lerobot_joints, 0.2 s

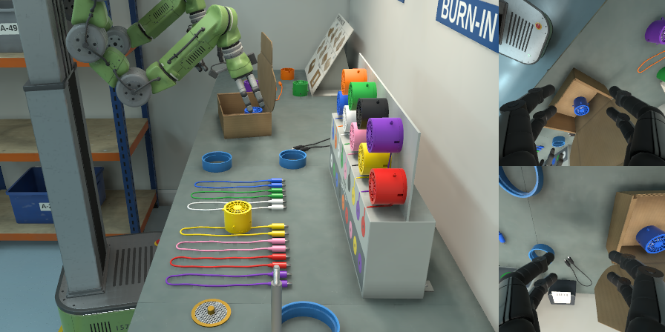R joints -1 -18 44 104 123 143 36, 478 -196 151, 34 -2 -94, 5 100 -1, 81, tips 18 -49 147, 18 48 147, -18 49 146, -18 -48 147. L joints -5 -48 79 97 127 147 -21, 400 146 190, 25 -13 -96, 85 51 15, 81, tips 19 48 147, 18 -49 147, -18 -49 147, -18 49 147. Torso joints 707. Base. Camera 221 -1587 608, 15 89 -43, 98 -18 -2
{"right_j1.pos": -0.5, "right_j2.pos": -17.8, "right_j3.pos": 43.9, "right_j4.pos": 104.1, "right_j5.pos": 122.7, "right_j6.pos": 142.7, "right_j7.pos": 36.4, "right_grip.pos": 64, "right_thumb_x.pos": 18.4, "right_thumb_y.pos": -48.9, "right_thumb_z.pos": 146.6, "right_index_x.pos": 18.4, "right_index_y.pos": 48.4, "right_index_z.pos": 146.7, "right_middle_x.pos": -18.4, "right_middle_y.pos": 48.5, "right_middle_z.pos": 146.3, "right_ring_x.pos": -18.4, "right_ring_y.pos": -48.4, "right_ring_z.pos": 146.5, "left_j1.pos": -5.2, "left_j2.pos": -47.7, "left_j3.pos": 78.7, "left_j4.pos": 96.7, "left_j5.pos": 126.8, "left_j6.pos": 147.1, "left_j7.pos": -21.3, "left_grip.pos": 64, "left_thumb_x.pos": 18.6, "left_thumb_y.pos": 48.4, "left_thumb_z.pos": 146.8, "left_index_x.pos": 18.4, "left_index_y.pos": -48.5, "left_index_z.pos": 146.7, "left_middle_x.pos": -18.4, "left_middle_y.pos": -48.6, "left_middle_z.pos": 146.8, "left_ring_x.pos": -18.4, "left_ring_y.pos": 48.7, "left_ring_z.pos": 146.5, "t1.pos": 706.6, "forward.pos": 0.0, "left.pos": 0.0, "turn_left.pos": 0.0}

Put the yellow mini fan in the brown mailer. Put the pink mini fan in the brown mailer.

{"right_j1.pos": -0.2, "right_j2.pos": -17.6, "right_j3.pos": 43.7, "right_j4.pos": 104.1, "right_j5.pos": 123.2, "right_j6.pos": 142.4, "right_j7.pos": 36.4, "right_grip.pos": 65, "right_thumb_x.pos": 18.4, "right_thumb_y.pos": -48.6, "right_thumb_z.pos": 146.6, "right_index_x.pos": 18.4, "right_index_y.pos": 48.7, "right_index_z.pos": 146.7, "right_middle_x.pos": -18.4, "right_middle_y.pos": 48.9, "right_middle_z.pos": 146.3, "right_ring_x.pos": -18.4, "right_ring_y.pos": -48.8, "right_ring_z.pos": 146.5, "left_j1.pos": -5.8, "left_j2.pos": -47.6, "left_j3.pos": 78.7, "left_j4.pos": 96.6, "left_j5.pos": 126.5, "left_j6.pos": 147.2, "left_j7.pos": -20.9, "left_grip.pos": 65, "left_thumb_x.pos": 18.6, "left_thumb_y.pos": 48.6, "left_thumb_z.pos": 146.8, "left_index_x.pos": 18.4, "left_index_y.pos": -48.6, "left_index_z.pos": 146.5, "left_middle_x.pos": -18.4, "left_middle_y.pos": -49.4, "left_middle_z.pos": 146.6, "left_ring_x.pos": -18.4, "left_ring_y.pos": 48.7, "left_ring_z.pos": 146.3, "t1.pos": 706.6, "forward.pos": 1.1, "left.pos": -18.8, "turn_left.pos": -0.3}
